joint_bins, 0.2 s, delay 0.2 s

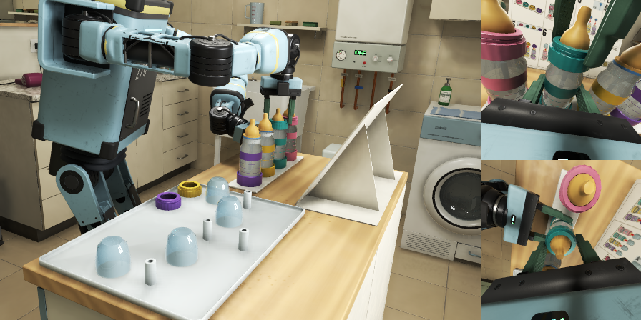R joints 96 18 -81 83 83 -96 -36, 505 -62 149, -1 1 -100, 98 17 -1, 57. L joints 86 13 -116 102 -22 -69 -68, 507 -63 76, 88 -43 -18, -44 -90 0, 57. Torso joints 497. Base. Camera 509 -1300 416, -8 95 -31, 99 10 5

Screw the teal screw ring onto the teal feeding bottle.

127 127 131 127 127 126 212 109 129 128 128 129 128 128 128 109 128 128 128 128
